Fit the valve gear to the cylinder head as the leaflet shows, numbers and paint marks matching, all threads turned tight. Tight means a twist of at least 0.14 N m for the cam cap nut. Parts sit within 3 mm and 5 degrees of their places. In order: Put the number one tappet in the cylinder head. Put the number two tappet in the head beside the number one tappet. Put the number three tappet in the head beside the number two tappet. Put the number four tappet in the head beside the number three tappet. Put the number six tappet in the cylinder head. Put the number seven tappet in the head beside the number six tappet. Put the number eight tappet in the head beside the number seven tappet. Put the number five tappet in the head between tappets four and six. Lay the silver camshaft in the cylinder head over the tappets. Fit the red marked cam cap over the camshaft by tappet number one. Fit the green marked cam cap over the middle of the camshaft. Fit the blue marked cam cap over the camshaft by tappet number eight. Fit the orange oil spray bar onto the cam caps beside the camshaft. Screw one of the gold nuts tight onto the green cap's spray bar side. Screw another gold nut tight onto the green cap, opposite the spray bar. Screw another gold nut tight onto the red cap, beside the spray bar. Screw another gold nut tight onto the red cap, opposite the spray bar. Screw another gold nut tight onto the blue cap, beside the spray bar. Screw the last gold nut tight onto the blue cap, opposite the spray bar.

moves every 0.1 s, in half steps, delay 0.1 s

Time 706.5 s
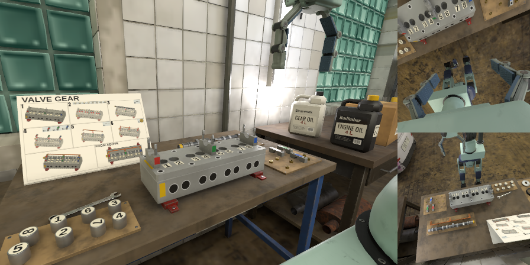C516 R554492365500600500589500545138e565407279

hold
R500494500
R500480500e500482500
R500464500e500464500
R500454500e500456500
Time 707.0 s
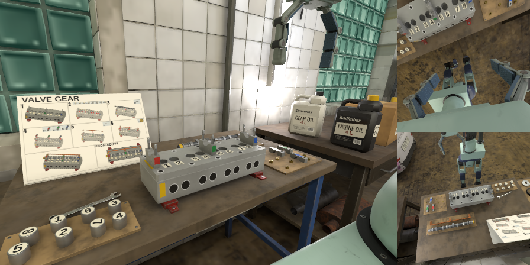C516 R554488365500600500589500545138e565406279

R500452500e500458500
R500456500e500458500
R500468500e499458502
R500486500e499474502
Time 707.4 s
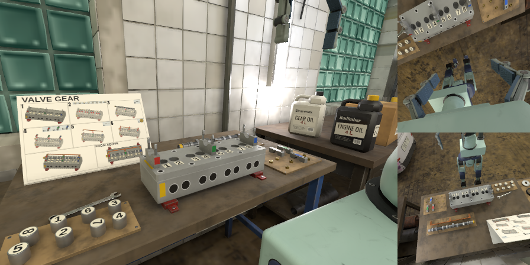C516 R554479365500600500589500545138e565396279

Re499492502
hold
hold
hold
hold
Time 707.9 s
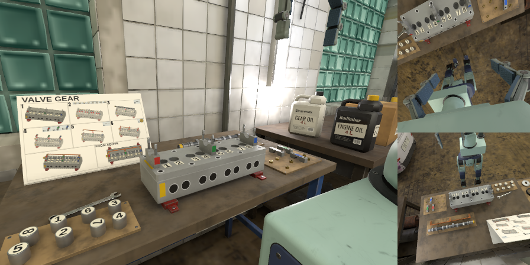C516 R554478365500600500589500545138e565393279

hold
Re512502501
hold
Re514502502
hold
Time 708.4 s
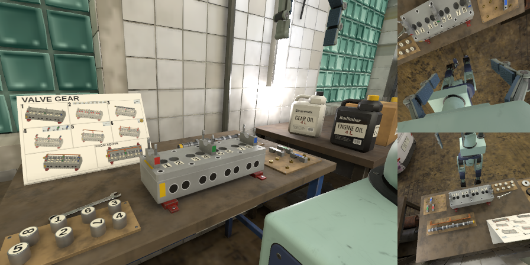C516 R554478365500600500589500545138e567393279

hold
hold
B502498501
B507494503
B514487506
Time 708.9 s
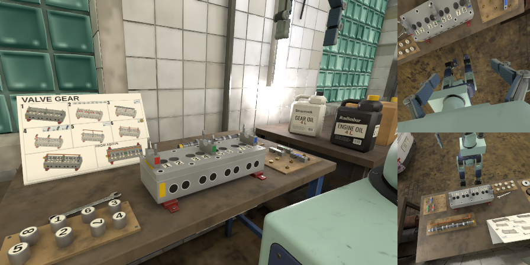C516 R554478365500600500589499545138e568393280

B522480510
B528474512
B532470514
B534468515
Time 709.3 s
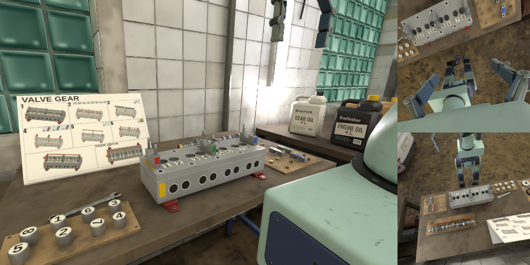C516 R554478377501600500588499547138e571393291

B535467516
B535468516
B532471514
B527475512
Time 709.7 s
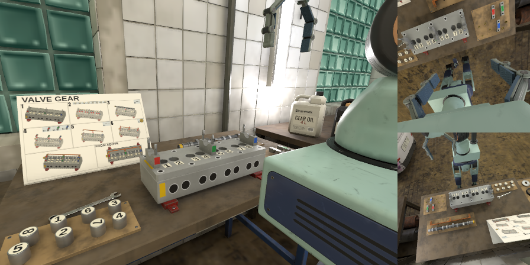C516 R555478394500600500586499551138e576393312

B522480510
B515486507
B507493503
hold
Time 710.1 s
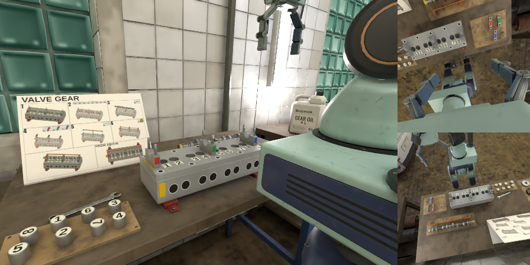C516 R555478410500600500584500554138e579393326

hold
hold
hold
hold
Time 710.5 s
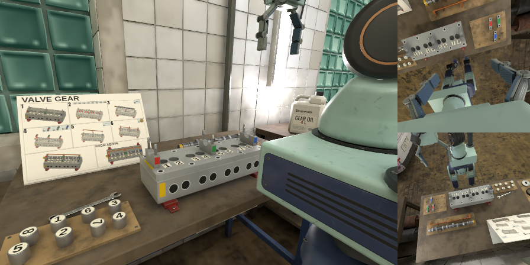C516 R555478410500600500584500554138e579393326

hold
R478508502500494500460
R453518504500486500460
R423530509500476500460
R400538511500468500460
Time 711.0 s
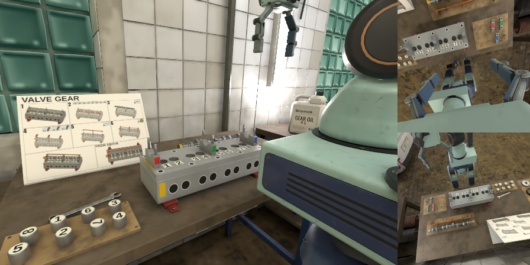C516 R551480410500600500581500558131e577393328

R389542506500466500460
R385544496502464501460
R387548480502462501460
R393548465501464503462
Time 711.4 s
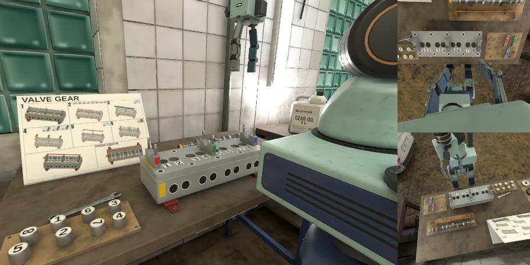C516 R531487412501600500567500574083e563392335

R399548452501464503500
R403550441499464502500
R407550436499464502500
R407548436499464502500
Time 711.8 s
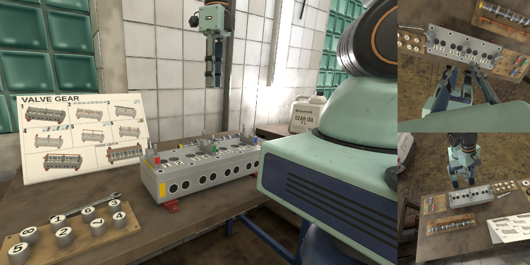C516 R505500401501600500541499591038e553393338

R406548433499464502500
R406550433501466503500
R407548436501466503500
R407548436499464502500e433520494
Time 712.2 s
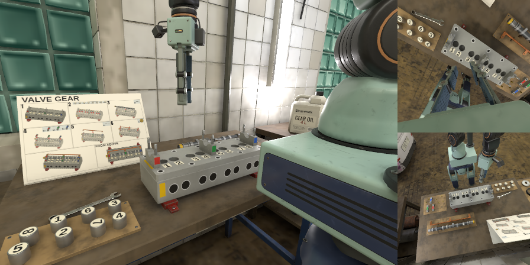C516 R485511387501600500515499599038e542396338

R407548438499464502500e430524491
R405550435499464502500
R405550435499466502500
R408550434499464502500
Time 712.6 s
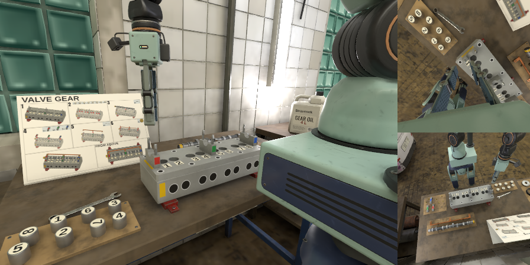C516 R465521373501600500488500599038e527401337

R407548436499464502500
R405548435499464502500
R407550438499466502500
R410554439500466504500e433556483
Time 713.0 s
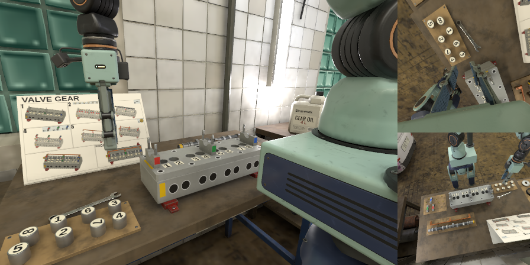C516 R447531360501600500465500594038e511410335

R417568444500468504500
R430582454499474502500
R448588468499482502500
R468584483500490504500
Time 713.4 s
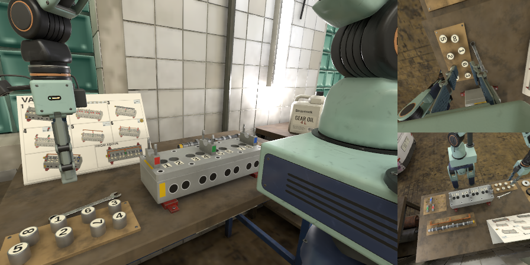C516 R427547346501600500442501581038e496425333

R484566491500494504500
R494546500
R498528504
R499514502
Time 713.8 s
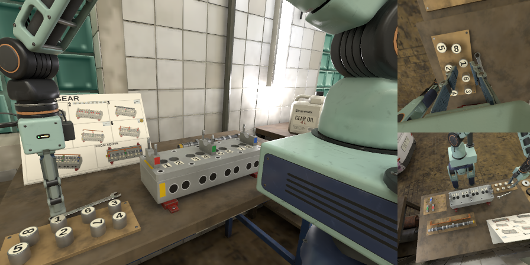C516 R422562343500600500437500578038e488435333

hold
hold
hold
R498512499
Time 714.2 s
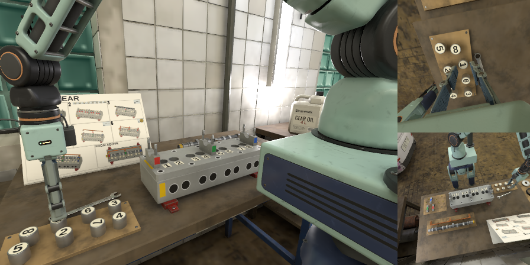C516 R422564343500600500437500578038e488435333

R497524497
R497524497
R499516497
R501510498
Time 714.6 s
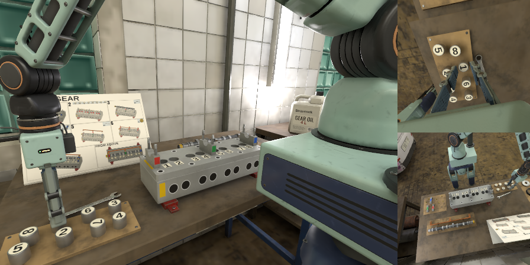C516 R422568343500600500437500578038e486438333

R500506500500500500485
R500502500
hold
hold
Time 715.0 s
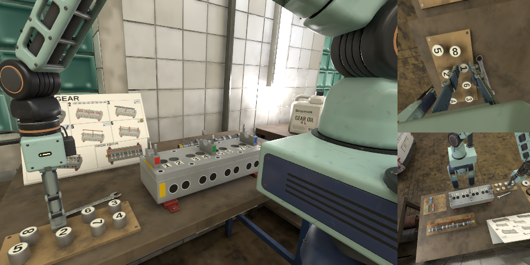C516 R422569342500600500437500578030e486439333

R500496500
R502478501500500500492
R503454503
R510424508
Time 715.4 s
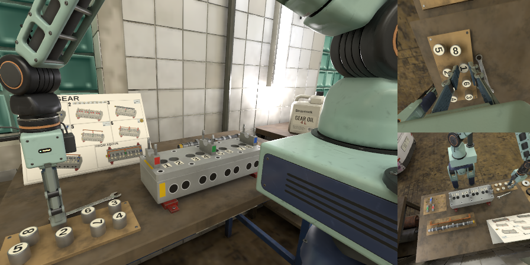C516 R422566343499600500437500578029e487438333

R519402517e541438500
R537398530e552430504
R552406543e557432513
R563420556
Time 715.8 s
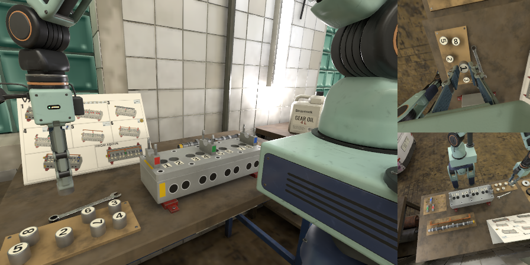C516 R428546348499600500437499578029e496424333

R572432562
R578444569
R580450569
R583458571
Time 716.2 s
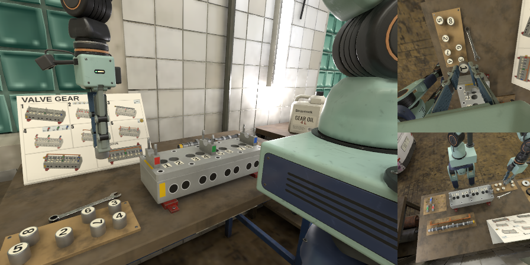C516 R444532361499600500437499578029e510411338

R584466574
R587480577
R584494574
R571516559
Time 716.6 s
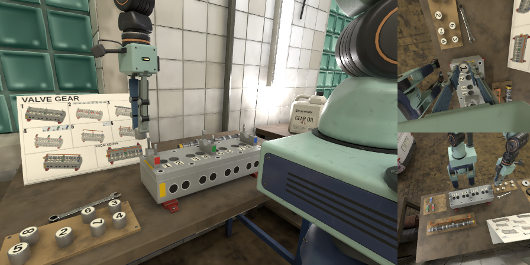C516 R462526378499600500437499578029e524403343

R552534543e498504514
R527540524
R508536507501500498500
R502524501
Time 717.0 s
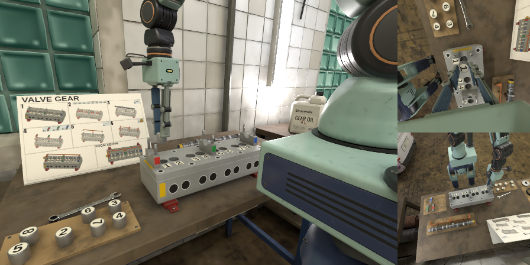C516 R471532386500600500437500578029e526403347

R500512500
hold
hold
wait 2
R498520499
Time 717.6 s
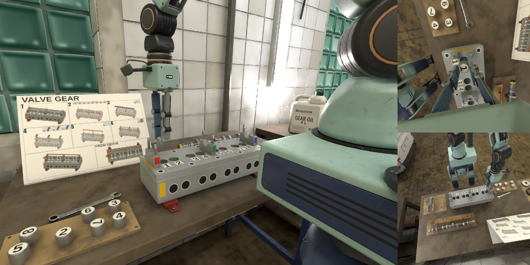C516 R472535386500600500437500578029e524404348

R497542501
R497546501
R500536500
R502522501
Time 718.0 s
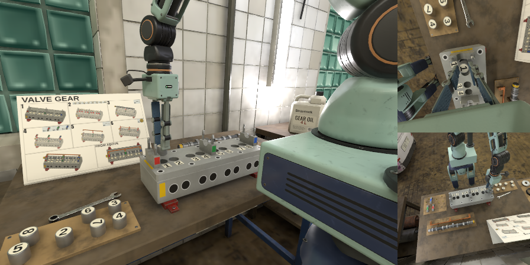C516 R471542386500600500437500578029e520407350

R500510500
R500504500
hold
hold
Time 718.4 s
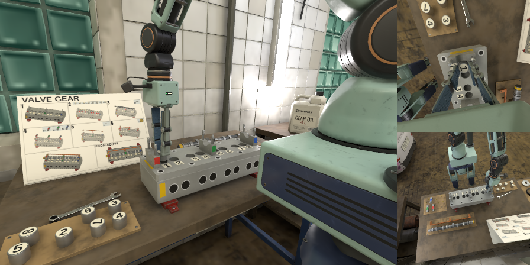C516 R471545386500600500437500578029e518409351

hold
R500502500
R500506500
R500510500
R500512500
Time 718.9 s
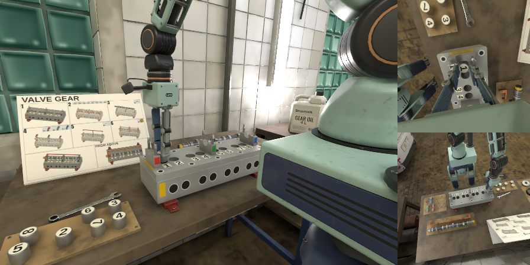C516 R471546386500600500437500578029e517409351

R500512500
R500510500
R500510500
R500512500
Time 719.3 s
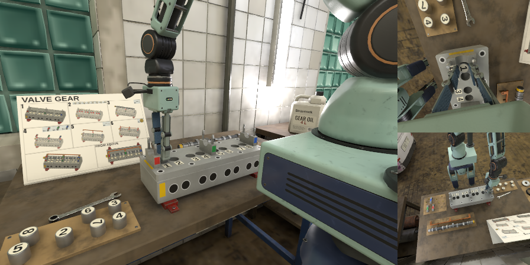C516 R471549386500600500437500578029e516410352

R500512500
R500508500
hold
hold
